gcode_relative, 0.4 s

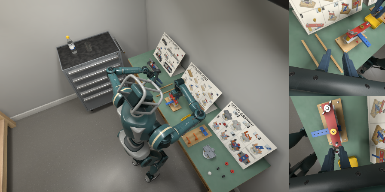R 458 27 156, -1 1 -100, 97 -26 -2, 14. L 468 248 147, 35 -62 -70, -87 -49 0, 30. Base. Camera -284 -540 1427, 34 49 -80, 77 -64 -6

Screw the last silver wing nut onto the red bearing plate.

T1 G91 G1 X-0.5 Y2.8 Z-0.9 A-0.1 B0.1 C-0.2 S0.0
